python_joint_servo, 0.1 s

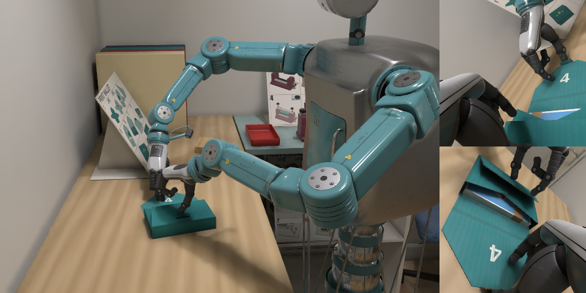R joints 103 35 -129 79 -40 29 121, 552 -173 16, 0 -2 -100, 37 93 -2, 28, tips 15 17 124, 15 76 125, 7 44 74. L joints 68 29 -76 99 39 -45 32, 543 -1 64, 19 -19 -96, -69 67 -27, 28, tips 15 -17 124, 15 -77 125, 6 -43 74. Torso joints 298. Base. Camera 685 1042 590, -23 -91 -34, -97 25 0
right.servo_j([1.798, 0.608, -2.254, 1.374, -0.691, 0.509, 2.113])
right.gripper.move(0.028)
right.move_thumb(0.015, 0.017, 0.124)
right.move_index(0.015, 0.076, 0.125)
right.move_middle(0.007, 0.044, 0.074)
left.servo_j([1.183, 0.506, -1.333, 1.731, 0.687, -0.780, 0.564])
left.gripper.move(0.028)
left.move_thumb(0.015, -0.017, 0.124)
left.move_index(0.015, -0.077, 0.125)
left.move_middle(0.006, -0.043, 0.074)
torso.move(0.298)
base.move(0.000, 0.000, 0.000)

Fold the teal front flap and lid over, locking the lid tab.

right.servo_j([1.790, 0.603, -2.254, 1.366, -0.691, 0.510, 2.112])
right.gripper.move(0.026)
right.move_thumb(0.016, 0.019, 0.124)
right.move_index(0.015, 0.078, 0.125)
left.servo_j([1.182, 0.438, -1.316, 1.696, 0.622, -0.925, 0.667])
left.gripper.move(0.027)
left.move_thumb(0.016, -0.017, 0.124)
left.move_middle(0.006, -0.044, 0.074)
